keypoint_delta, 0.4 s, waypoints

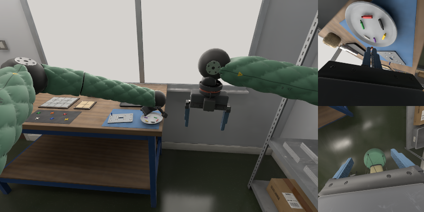R 157 322 462, 0 100 0, 98 0 -19, 110. L -72 491 838, -30 71 64, -75 24 -62, 5. Camera 552, 0 47 88, 100 0 0

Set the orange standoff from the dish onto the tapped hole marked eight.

R498500501501500500501499500 L435489511527507504492492503
